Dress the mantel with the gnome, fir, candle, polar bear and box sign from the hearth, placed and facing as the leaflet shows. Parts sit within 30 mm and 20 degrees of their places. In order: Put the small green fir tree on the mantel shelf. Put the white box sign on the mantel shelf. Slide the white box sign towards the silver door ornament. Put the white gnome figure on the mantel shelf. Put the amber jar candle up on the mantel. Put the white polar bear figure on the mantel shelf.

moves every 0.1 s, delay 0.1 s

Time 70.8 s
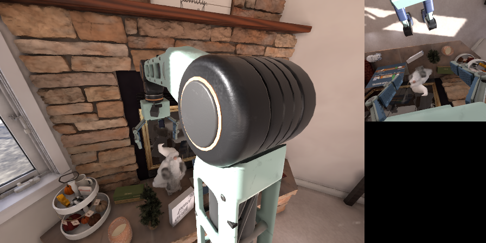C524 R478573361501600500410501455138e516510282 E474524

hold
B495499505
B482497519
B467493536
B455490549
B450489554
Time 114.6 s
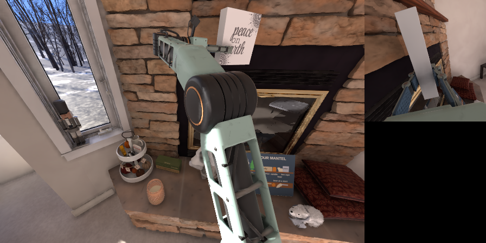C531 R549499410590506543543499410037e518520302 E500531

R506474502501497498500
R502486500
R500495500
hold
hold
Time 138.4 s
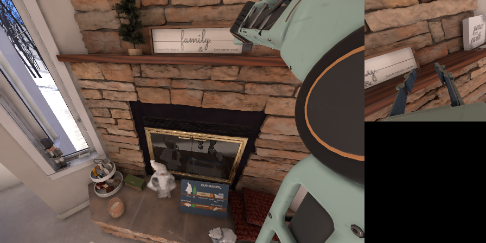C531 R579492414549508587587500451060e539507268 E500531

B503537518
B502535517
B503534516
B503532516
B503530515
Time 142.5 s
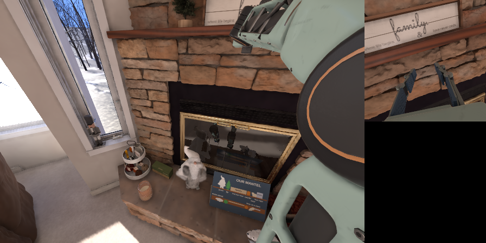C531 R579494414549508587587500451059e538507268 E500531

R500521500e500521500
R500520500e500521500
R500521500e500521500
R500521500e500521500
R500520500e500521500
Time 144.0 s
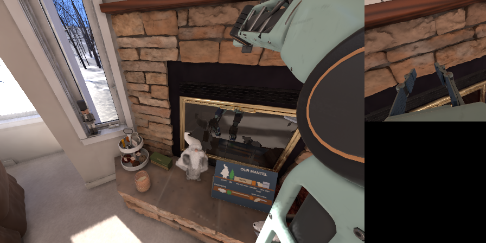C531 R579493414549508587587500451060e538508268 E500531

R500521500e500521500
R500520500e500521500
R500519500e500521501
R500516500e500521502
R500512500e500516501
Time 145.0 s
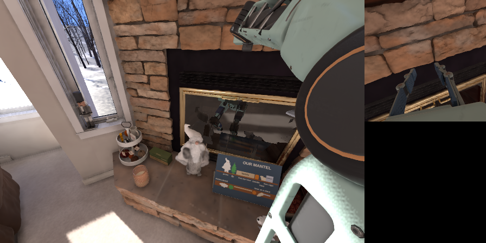C531 R579492414549508587587500451060e538507268 E500531

R490526505500505500540
R484537507500506500540
R483543506500506499540
R481547505500505499540
R481550504500503500538
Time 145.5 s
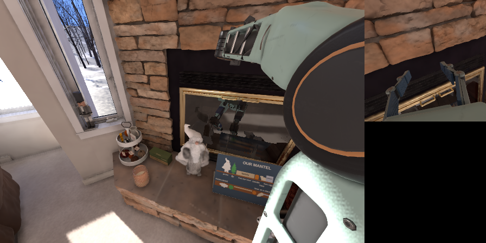C531 R573506416556507583583500444100e537507271 E500531

R481551503501502500500
R482551502
R482552502500499499500
R483552500500498499500
R483552499501497500500
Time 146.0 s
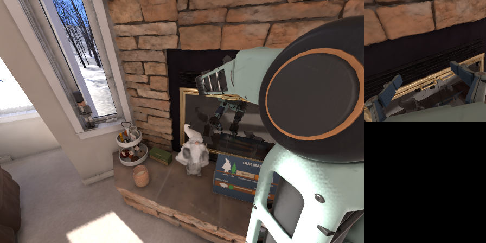C531 R563533418558505581581500442138e535508277 E500531

R484552499501497500500
R485552498500496500500
R485551497500495499500
R485552496501495499500
R485551497501495500500
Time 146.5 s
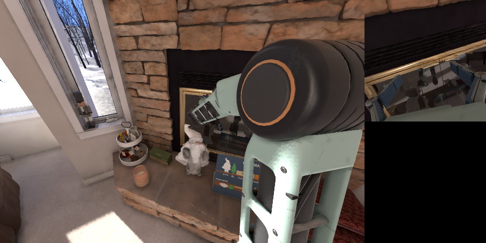C531 R554561417552503586586500448138e533511286 E500531

R486552496500494500500
R486552495500494499500
R486552495500494499500
R486551495500493500500
R487552494500493500500e498524537
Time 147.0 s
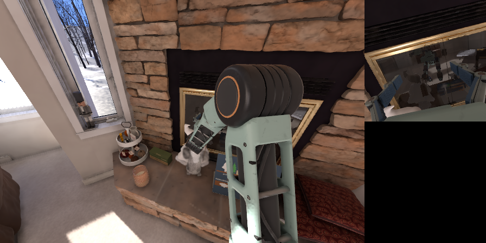C531 R545589415542501591591500458138e530518302 E500531

R487551494501494500500e498528539
R487552494500494499500
R487551494500494499500
R488551494500494500500
R488552494500494500500
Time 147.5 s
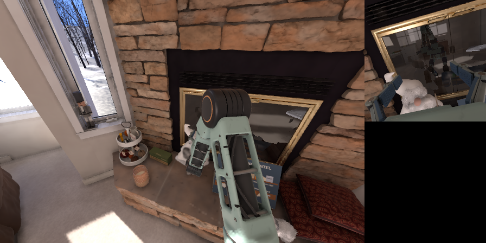C531 R539615412531500595595500469138e527533322 E500531

R488552493500494500500
R487552493499495500500
R488552493499496500500e477547522
R489551493499497500500e462548514
R488551493499497500500e453550507
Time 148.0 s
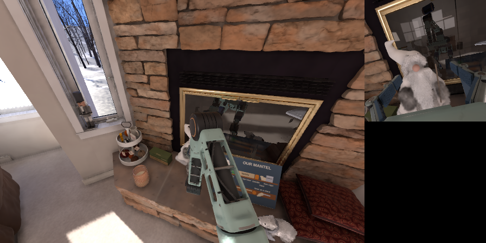C531 R531646408521501598598500479138e520558339 E500531

R489550493499498500500e453550501
R489550493498499500500e462549498
R489551492497500500500e470548496
R490552492497501500500
R489551493497502500500
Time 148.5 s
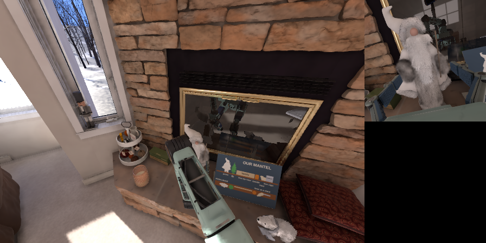C531 R525674404517503598599500483138e498586340 E500531

R490547493497503501500
R491542494497503501500
R494534495497502501500
R495525496497502500500
R497513498
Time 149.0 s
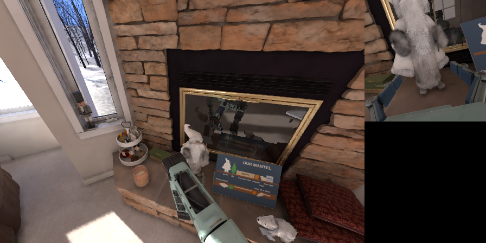C531 R521698400522508597598500478138e495606338 E500531

hold
hold
hold
R500509506500501501500e506507502
R499519511500502501500
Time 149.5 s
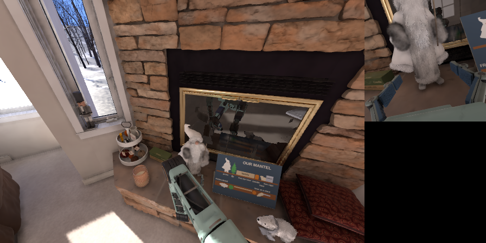C531 R520702400523509597597500477138e495609338 E500531

R500524514499503501500
R500524515499503500500
R500525516499502500500
R500524517499502500500
R502520519499502501500
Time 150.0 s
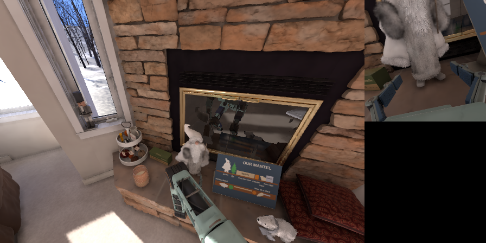C531 R520712407528509596596500472138e498620337 E500531

R503518521
R505512521
R506505521499500500500
R506500520e510500504
R506500520e511500504
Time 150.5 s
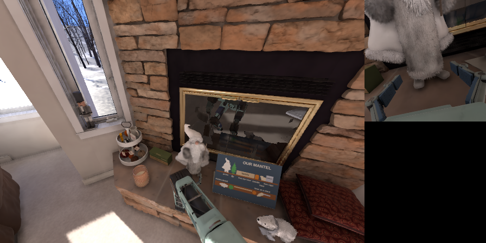C531 R522721418530510595595501469138e502628336 E500531

R506500520
R506501519
R506500518
R505500517
R503500510
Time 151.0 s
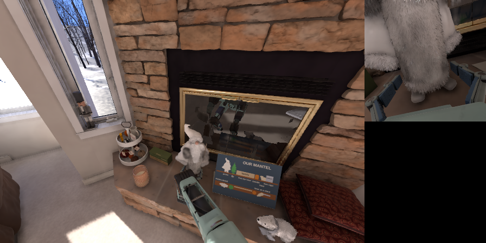C531 R526721430531510595595500469138e507631337 E500531

hold
R500500500
R500500500499500500460
R500500500500500500460
R500500500500500500460
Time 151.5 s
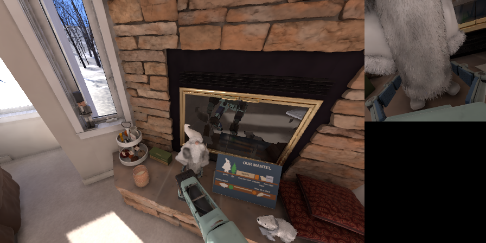C531 R526721432530511595595500469138e508631337 E500531

R500500500500500500460
R499500501500500501460
R500500500500500501490
R500500500500500500490
R500500500500500500490
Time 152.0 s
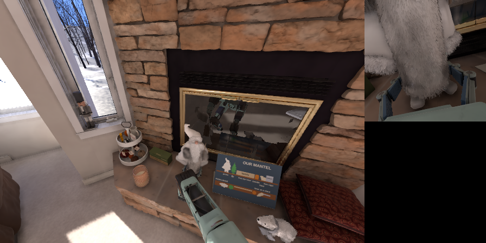C531 R526721432531511595595500469116e508631337 E500531

R500500500500500500490
R500500500500500501490
R500500500500500501490
R500500500501500500490
R500500500501500500490
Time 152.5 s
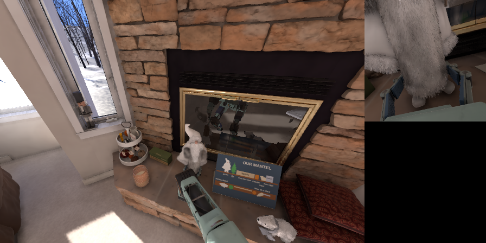C531 R526721432531511595595500469108e508630337 E500531

R500500500500500501490
R500500500500500501490
R500500500500500500490
R500500500500500500490
R500500500500500501490
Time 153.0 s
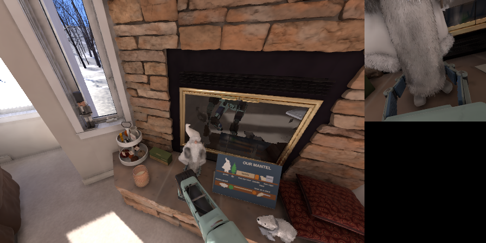C531 R526721432531511595595500469099e508631337 E500531

R500500500500500501490
R500500500500500500490
R500500500501500500490
R500500501501500501490
R500500501500500501490
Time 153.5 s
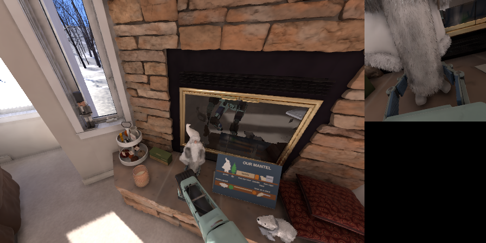C531 R526721432531511595595500469091e508631337 E500531

R500500500500500501490
R500500500500500500490
R500500500500500501490
R500499500500499501490
R501489500500500501490
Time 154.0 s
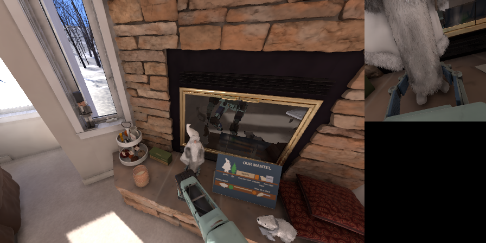C531 R526721432531511594595500469086e508631337 E500531

R501477501501500501490e497475508
R500462503e497463511
R500454502501501500500e495455511
R499447502e493451509
R496444502501502500500e491448505
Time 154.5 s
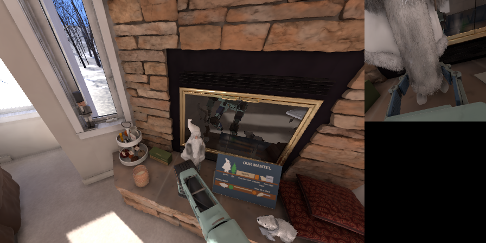C531 R526709432530512595595501470084e506616341 E500531

R490445503501505499500e489450500
R482446505502508499500e488456496
R476447507502509500500e487463494
R474448507502509500500e488465492
R474450507501509500500e491469492
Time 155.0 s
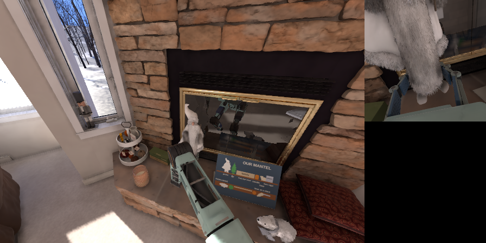C531 R521684433538512592592500462083e501590341 E500531

R475450508502508500500
R476451508502507500500
R476450508502507500500
R477450508501507500500
R478449508501506500500
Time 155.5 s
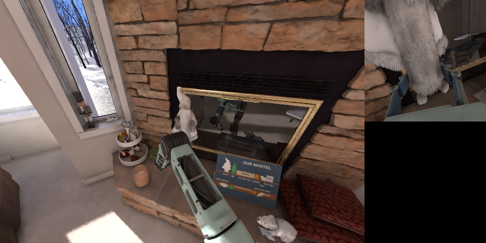C531 R506654437554512584584500446083e496575336 E500531

R480448508502504500500e499482494
R481448508502504500500
R484448508
R484447508501502500500
R486445508502502500500
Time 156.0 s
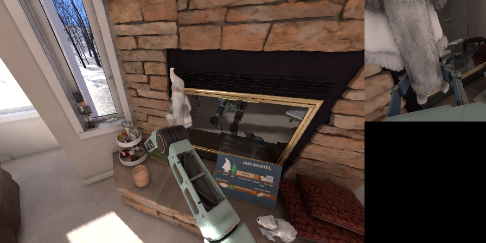C531 R496628441561512578579500438083e495565332 E500531

R487446508502502500500
R489445507
R490446506e504485494
R492445505502499500500e506484494
R494445505502498500500
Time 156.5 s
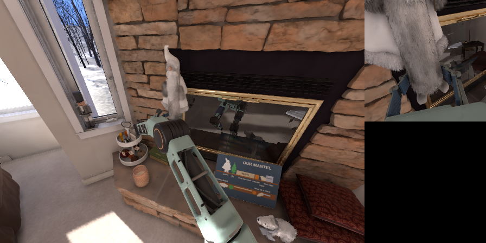C531 R490602444564512576577500436083e495557328 E500531

R495444505
R496444504501497500500
R497444503501496500500
R500444501502496500500
R500444501502496500500
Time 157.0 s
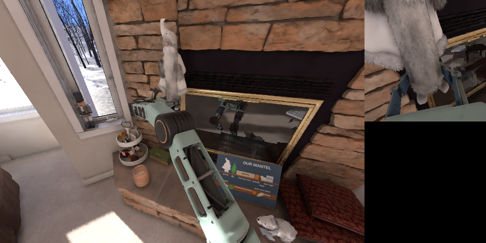C531 R487572447561512579579499439083e498547323 E500531

R502444499502496500500
R503444498502495500500
R504444497502495500500e515481489
R505444495501494501500e516481489
R506445493501494500500e515480487
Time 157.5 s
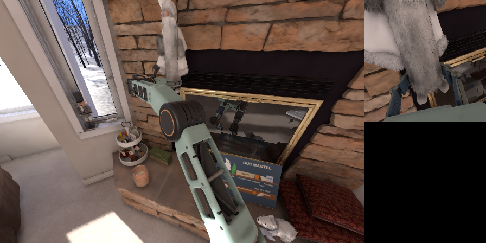C531 R489540447553512584585500447083e504537318 E500531

R507445491502494500500e514480485
R507446489502494500500e514481485
R508447487501494501500e515483484
R509447484502493501500e515482483
R510448482502494500500
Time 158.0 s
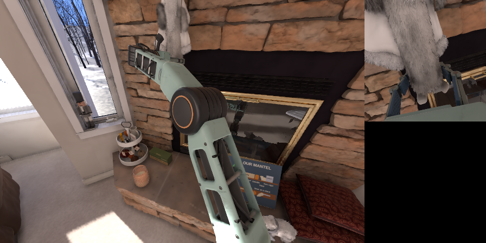C531 R493512441543512590590500457083e512527310 E500531

R509450479502494500500
R508456479501495501500
R508462479501496500500
R506471482502497500500
R504477485502498500500
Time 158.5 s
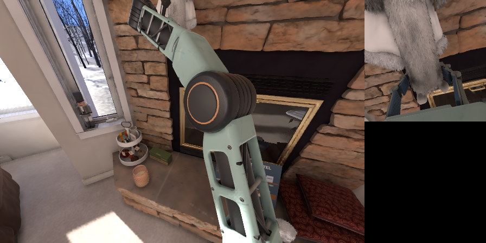C531 R497487431532512594595500467083e519519301 E500531

R502487492
R501495497
hold
hold
hold
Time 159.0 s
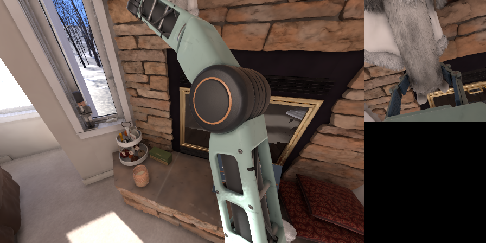C531 R499482427531511595595500469083e521517298 E500531

hold
hold
R501498499
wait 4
R500496499
R500493499e501495500
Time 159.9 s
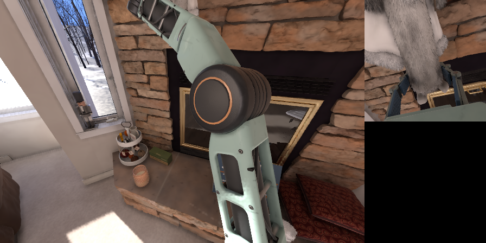C531 R499482427531511595595500469083e521517298 E500531

R500489499e502489499
R501485498e501485499
R500483499e500483500
R500479499e500480500
R500476499e499480501
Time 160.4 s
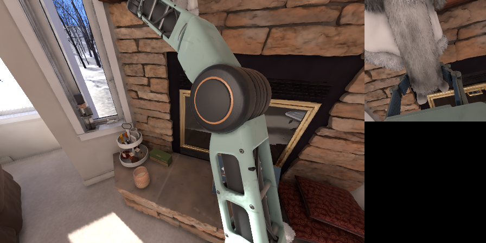C531 R499482427531511595595500469083e521517298 E500531

R500473499e498481503
R500473499e498481503
R500475499e499480501
R500477499e500479500
R500478499e500479499
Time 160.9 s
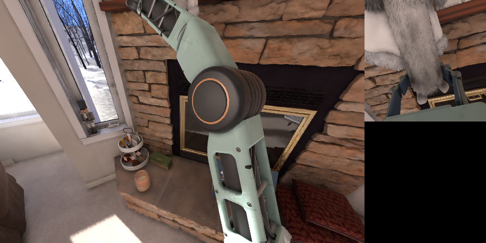C531 R499480427531511594595500469083e520517299 E500531

R500478499e500480500
R500479499e500479499
R501478499e500479499
R500479499e501479499
R500477499e500480501
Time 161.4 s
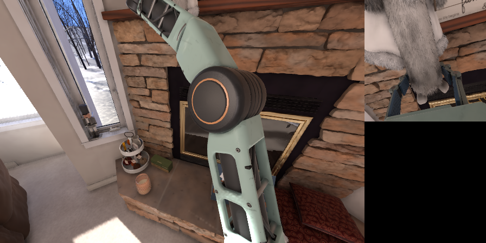C531 R499480427531511595595500469083e520518299 E500531

R501478499e500480500
R500478499e500480499
R500479499e501479499
R500479499e501479499
R501477499e500480500
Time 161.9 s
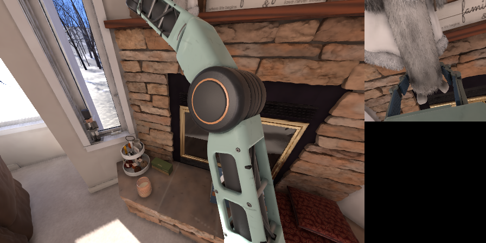C531 R499480427531511595595500469083e521518299 E500531

R500477499e499480500
R500478499e500479499
R500478499e500479500
R501478499e501480500
R500477499e500480500
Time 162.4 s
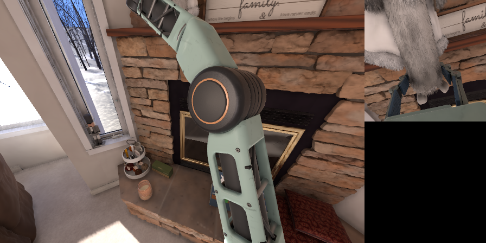C531 R499480427531511595595500469083e520517299 E500531

R500478499e500479499
R500478498e500479499
R500479498e501479499
R500477499e500480500
R500477499e500479500
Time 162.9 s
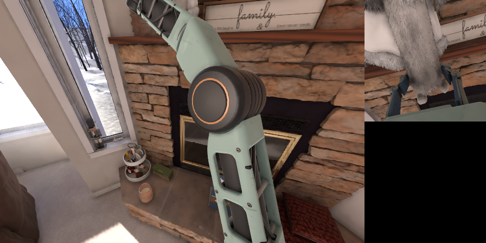C531 R499480427531511595595500469083e521518299 E500531

R500478499e500479500
R501478499e500479499
R500478499e500479499
R500477499e500479500
R500477499e501478500
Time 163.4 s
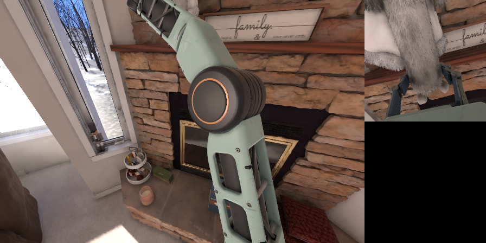C531 R499480427531511595595500469083e520518299 E500531

R501478499e501478499
R501481499e502477497
R500484498e503478496
R500487498e502484497
R500491498e500492499
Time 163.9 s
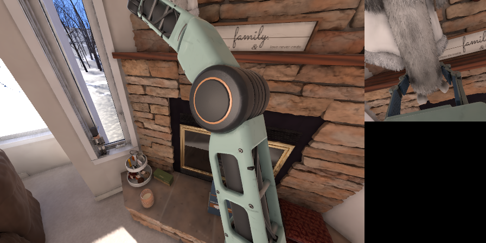C531 R499481427531511595595500469083e521516298 E500531

Re500497500
hold
R500497499
hold
hold
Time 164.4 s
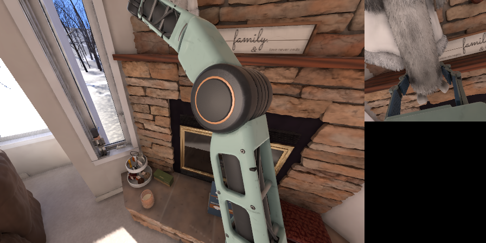C531 R499482427531511595595500469083e522517298 E500531

hold
B500501500
B501503499
B501506497
B502509496
B503512496
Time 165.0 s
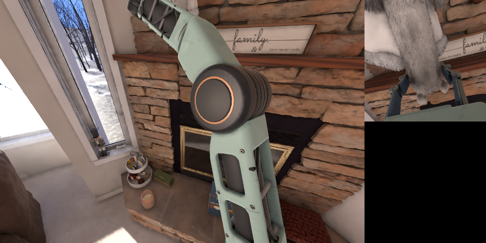C531 R499482427531511595595500469083e521517298 E500531

B503514495
B503516494
B504519493
B505522492
B506524491
